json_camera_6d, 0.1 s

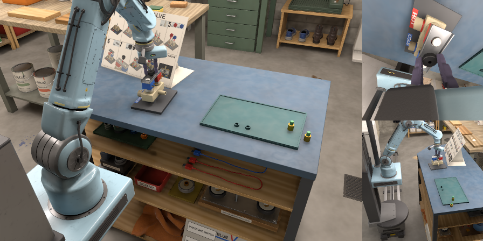R -128 -189 1171, 4 81 59, 98 -15 15, 27. Base. Camera 675, -3 -80 -59
{"arm": {"position": [-0.128, -0.189, 1.171], "rotation": [-0.206, -0.569, 0.796, 0.978, -0.151, 0.145], "gripper": 0.027}, "base": [0.000, 0.000, 0.000]}

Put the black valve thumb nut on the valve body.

{"arm": {"position": [-0.128, -0.191, 1.177], "rotation": [0.278, -0.565, 0.777, 0.960, 0.133, -0.247], "gripper": 0.000}, "base": [0.000, 0.000, 0.000]}
